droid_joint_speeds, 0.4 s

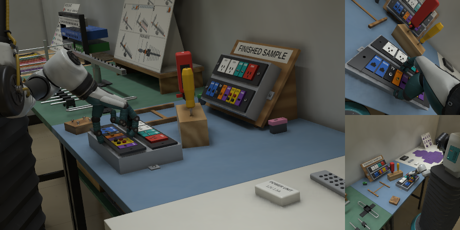R joints -39 4 126 -32 -72 70, 192 -334 55, -1 -2 -100, 49 -87 1, 62, tips 14 8 124, 24 85 125, 6 85 125, -10 43 56, -22 42 51. Torso joints 443. Base. Camera -1176 -692 455, 96 15 -25, 12 -99 -10

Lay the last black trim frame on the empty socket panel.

[0.00, 0.00, 0.00, 0.00, 0.00, 0.00, 0.26, 0.002, -0.013, 0.000, -0.001, 0.014, 0.000, 0.000, 0.014, 0.000, 0.000, -0.003, 0.003, -0.001, -0.001, 0.003, 0.000, 0.000, 0.000, 0.000]
